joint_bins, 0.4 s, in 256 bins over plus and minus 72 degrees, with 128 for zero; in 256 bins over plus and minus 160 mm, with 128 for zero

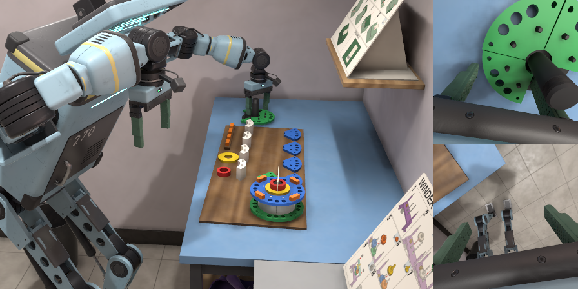R joints 152 42 -90 113 -60 100 -107, 410 -175 313, 0 0 -100, 0 -100 0, 110. L joints 99 92 -88 60 100 -75 -60, 319 772 21, -1 -1 -100, -45 -89 1, 79. Torso joints 364. Base. Camera 1046 -1215 841, -38 83 -42, 91 41 0

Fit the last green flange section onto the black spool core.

128 128 128 128 128 128 128 255 132 131 137 131 121 117 130 170 128 128 128 128
